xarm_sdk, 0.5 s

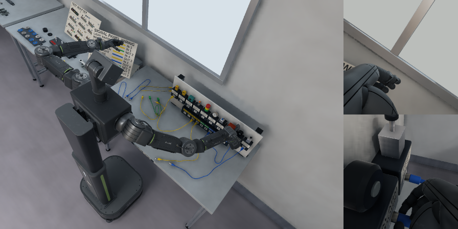R 618 -587 143, 53 29 -80, -6 -93 -37, 4, tips 13 27 90, 15 50 91, 5 37 56, -8 35 49, -18 34 45. L 506 401 386, 55 -79 -26, -82 -57 0, 81, tips 13 10 103, 18 -89 104, 3 -90 105, -11 -90 102, -24 -88 86. Base. Camera -328 -655 1390, 52 32 -79, 66 -74 13
right.set_servo_cartesian([618.4, -587.1, 143.2, -155.0, -28.4, -16.1])
right.set_gripper_position(40)
right.move_thumb(12.6, 27.1, 89.7)
right.move_index(15.1, 49.7, 91.5)
right.move_middle(5.3, 37.3, 55.9)
right.move_ring(-8.4, 35.0, 49.1)
right.move_little(-18.0, 34.1, 45.3)
left.set_servo_cartesian([506.2, 401.2, 386.3, 179.8, -74.9, -54.9])
left.set_gripper_position(850)
left.move_thumb(12.6, 10.4, 103.3)
left.move_index(17.7, -89.1, 104.2)
left.move_middle(3.3, -89.6, 105.2)
left.move_ring(-10.5, -90.1, 102.1)
left.move_little(-23.7, -87.9, 85.7)
base.move(0.0, 0.0, 0.0)

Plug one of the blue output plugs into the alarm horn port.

right.set_servo_cartesian([616.8, -587.7, 142.9, -155.0, -28.2, -16.0])
right.set_gripper_position(155)
right.move_thumb(14.6, 19.8, 90.5)
right.move_index(13.4, 58.6, 91.1)
right.move_middle(5.4, 36.1, 63.3)
right.move_ring(-8.4, 35.0, 52.7)
right.move_little(-17.8, 33.3, 49.4)
left.set_servo_cartesian([507.0, 401.9, 385.8, 179.8, -75.0, -55.0])
